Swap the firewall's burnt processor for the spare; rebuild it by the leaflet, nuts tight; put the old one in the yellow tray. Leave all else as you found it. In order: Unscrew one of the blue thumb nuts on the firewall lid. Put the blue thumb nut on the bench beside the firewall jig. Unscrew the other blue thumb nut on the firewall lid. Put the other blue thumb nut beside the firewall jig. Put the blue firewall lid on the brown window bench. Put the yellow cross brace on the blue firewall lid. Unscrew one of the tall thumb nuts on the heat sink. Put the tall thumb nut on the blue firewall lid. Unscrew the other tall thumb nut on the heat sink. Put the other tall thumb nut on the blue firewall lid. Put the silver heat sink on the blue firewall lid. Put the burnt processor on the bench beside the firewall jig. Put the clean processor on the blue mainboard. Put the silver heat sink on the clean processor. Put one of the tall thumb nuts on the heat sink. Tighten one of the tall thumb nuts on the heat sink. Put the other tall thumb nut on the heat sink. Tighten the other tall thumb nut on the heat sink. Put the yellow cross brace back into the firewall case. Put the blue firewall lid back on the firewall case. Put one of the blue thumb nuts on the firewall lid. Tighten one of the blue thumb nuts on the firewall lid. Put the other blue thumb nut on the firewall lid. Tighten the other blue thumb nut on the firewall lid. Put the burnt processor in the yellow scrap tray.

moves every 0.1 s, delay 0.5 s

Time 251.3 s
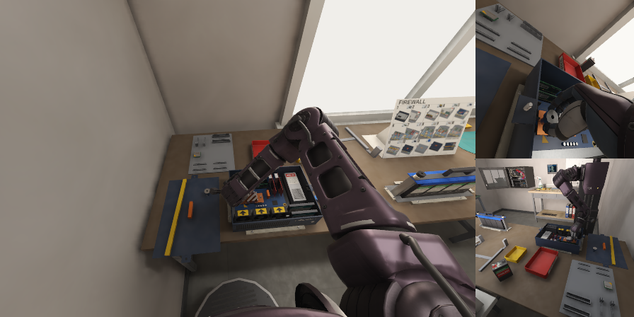C548 R505652333500600499521501598018t513523604i519555605m505554605r492534552l483533547e550561318 E488548

R500499499501465501500
R499499499501484501500
Ri499492497r500501499l500501499
hold
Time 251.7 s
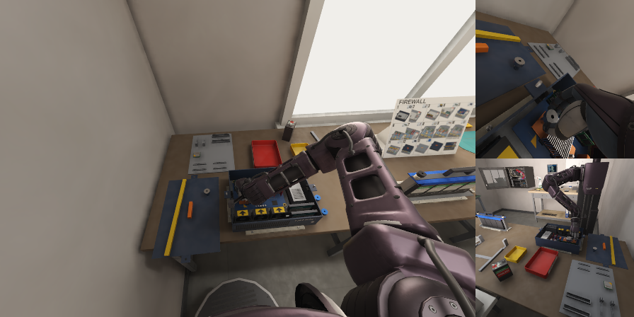C548 R505652333501600499453501588018t513523604i520555606m505553605r492533549l482533545e571566311 E488548

Rt500513496i499493498m500493497
Rt500506499i499497500m500497499
R499499499500501500500t500499500i500501500m500501500r500499501l500499501
R499500499500515500500t500497500i500502500m500503500
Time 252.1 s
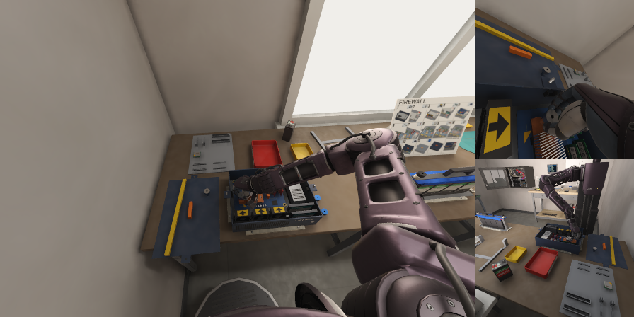C548 R505651333500600500422500562018t513523605i520554606m505553606r492534548l482534543e575565309 E488548

R499500499500534500500t500496500i500504500m500504500
R500500498500545500500t500497500i500505500m500504500e494526497
R500499499500549500500m500504500
R498499500500549500500i500501500r500500503l500500501e475521505
R498500499500549499500t500501500l501499504e462507513
